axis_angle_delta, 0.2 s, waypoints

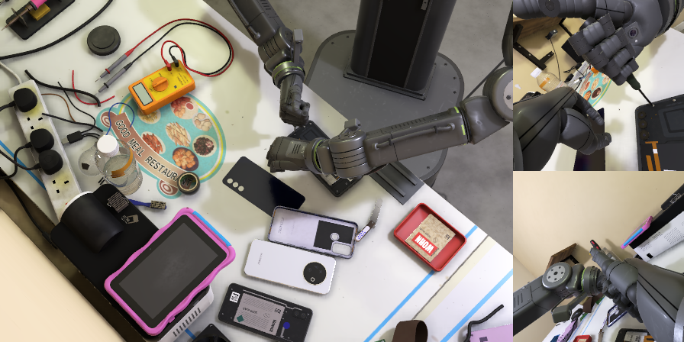R 426 -70 129, 34 94 7, 92 -35 16, 0, tips 59 78 67, 19 36 49, 5 34 43, -10 33 39, -23 30 41. L 488 -124 38, 0 -21 -98, 0 98 -21, 6, tips 13 -26 104, 13 -53 105, 6 -37 63, -8 -34 55, -18 -33 50. Base. Camera 1045 67 1380, -36 -16 -92, -34 94 -3

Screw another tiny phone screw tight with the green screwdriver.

right position: -0.1 0.0 -0.3; rotation: -0.94 0.33 -0.05 0.1; thumb: -0.5 0.3 0.0; index: 0.0 0.2 -0.2; middle: 0.0 0.2 0.1; ring: 0.0 0.2 0.0; little: 0.0 0.1 -0.1
left gripper: 0.6; thumb: 0.0 0.0 0.0; index: 0.0 0.1 -0.1; ring: 0.0 0.0 0.0; little: 0.0 0.0 0.0
base: 0.0 0.0 0.0
